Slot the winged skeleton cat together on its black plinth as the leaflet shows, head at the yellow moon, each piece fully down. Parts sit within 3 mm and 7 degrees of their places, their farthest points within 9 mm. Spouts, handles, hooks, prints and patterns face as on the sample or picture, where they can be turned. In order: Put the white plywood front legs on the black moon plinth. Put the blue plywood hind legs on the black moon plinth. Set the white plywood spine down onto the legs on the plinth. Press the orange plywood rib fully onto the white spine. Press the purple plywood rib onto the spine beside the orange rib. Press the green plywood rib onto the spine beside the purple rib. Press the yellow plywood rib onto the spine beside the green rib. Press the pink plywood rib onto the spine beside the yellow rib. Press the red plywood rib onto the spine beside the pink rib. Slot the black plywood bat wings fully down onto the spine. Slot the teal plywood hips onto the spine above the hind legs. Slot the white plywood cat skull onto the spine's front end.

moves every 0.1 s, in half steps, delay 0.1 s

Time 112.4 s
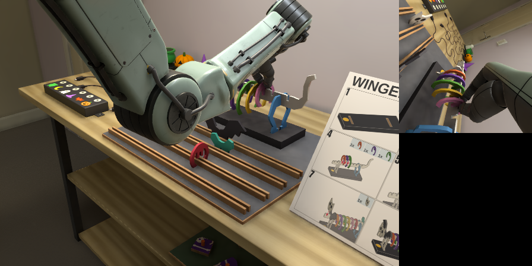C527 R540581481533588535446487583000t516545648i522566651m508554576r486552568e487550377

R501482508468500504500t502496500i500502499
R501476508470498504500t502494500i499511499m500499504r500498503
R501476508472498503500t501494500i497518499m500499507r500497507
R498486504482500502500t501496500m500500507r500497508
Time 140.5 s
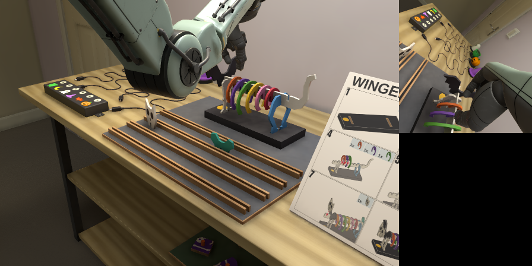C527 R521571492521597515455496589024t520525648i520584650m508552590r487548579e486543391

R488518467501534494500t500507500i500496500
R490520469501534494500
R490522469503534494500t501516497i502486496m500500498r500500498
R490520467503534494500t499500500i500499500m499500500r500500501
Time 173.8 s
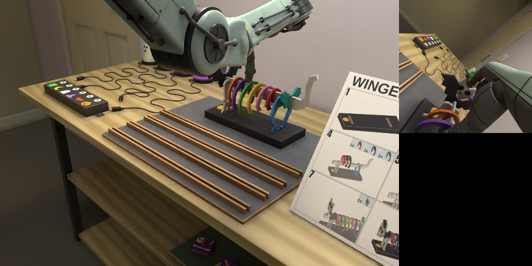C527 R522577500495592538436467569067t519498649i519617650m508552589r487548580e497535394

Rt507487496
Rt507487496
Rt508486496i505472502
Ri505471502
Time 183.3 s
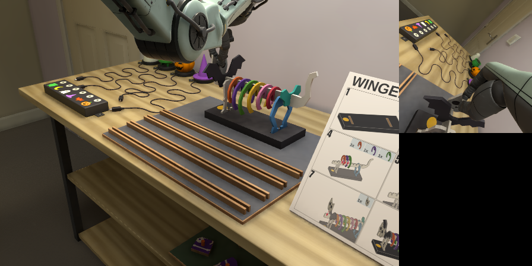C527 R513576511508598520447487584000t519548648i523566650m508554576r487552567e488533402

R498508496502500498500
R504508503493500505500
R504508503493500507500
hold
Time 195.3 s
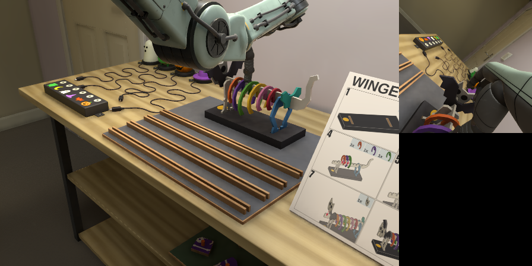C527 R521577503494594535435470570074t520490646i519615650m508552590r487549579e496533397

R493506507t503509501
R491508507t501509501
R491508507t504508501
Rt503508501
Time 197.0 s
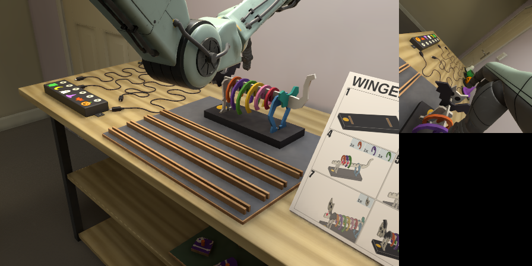C527 R521567498502593536439473574066t520498649i519615650m508552590r487549579e492540390

R501470443504522483500
R501468439504524481500
R502468435504524479500
R502466433504524479500
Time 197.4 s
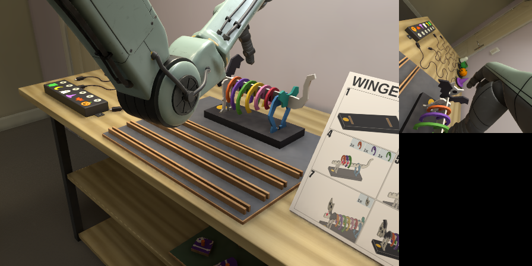C527 R522560485521590537449478583067t520498648i519615650m508552590r487549579e484551379

R503468437504524479500
R503472443504522481500
R502476453502520484500
R502482468501514488500
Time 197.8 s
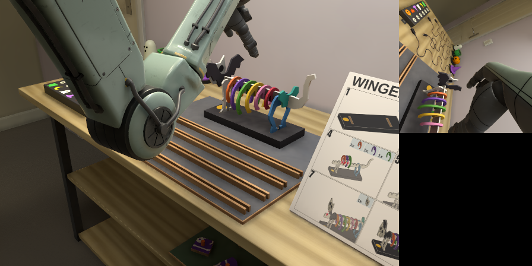C527 R523552470542584535462481591067t520498648i519615650m508552590r487549579e474558367

R502490482499508494500
R501498492
hold
hold
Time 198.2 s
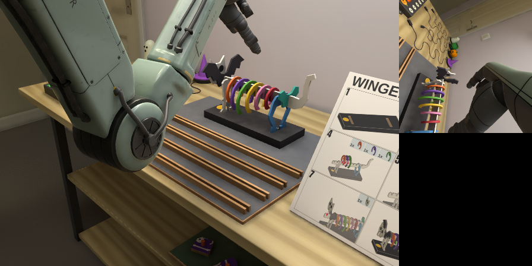C527 R524550466547582532467483593067t520498648i519615650m508552590r487549579e472559366

hold
hold
hold
hold
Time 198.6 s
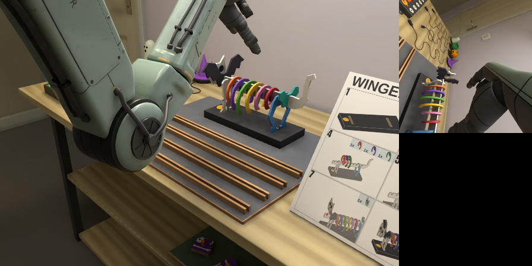C527 R524550466547582532467483593067t520498648i519615650m508552590r487549579e472559366

hold
hold
hold
hold
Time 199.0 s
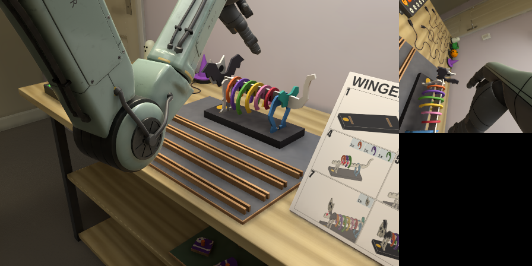C527 R524550466547582532467483593067t520498648i519615650m508552590r487549579e472559366

done
